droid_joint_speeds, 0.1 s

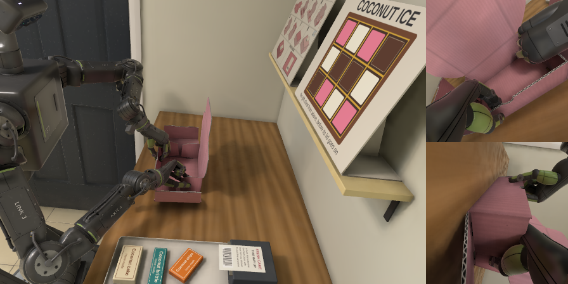R joints 28 34 -48 112 29 -33 -51, 523 -45 47, 87 7 -49, -2 99 10, 0, tips 14 36 125, 24 49 123, 6 49 123, -10 43 56, -22 42 51. L joints 82 40 -99 129 38 -83 93, 420 102 53, 1 1 -100, -100 4 -1, 1, tips 15 -40 124, 24 -55 125, 7 -56 125, -10 -42 56, -22 -42 51. Torso joints 410. Base. Camera 445 -849 706, 16 84 -51, 99 -13 10

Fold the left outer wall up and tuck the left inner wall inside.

[-0.01, 0.00, 0.00, 0.00, -0.01, 0.00, 0.00, 1.00, 0.000, 0.000, 0.000, 0.000, 0.000, 0.000, 0.000, 0.000, 0.000, 0.000, 0.000, 0.000, 0.000, 0.000, 0.000, 0.35, 0.06, 0.14, 0.15, 0.40, -0.10, -0.08, 0.84, -0.001, 0.088, 0.002, 0.000, -0.076, 0.000, -0.003, -0.071, 0.000, 0.001, 0.010, 0.021, -0.002, 0.010, 0.020, 0.002, 0.000, 0.000, 0.00]
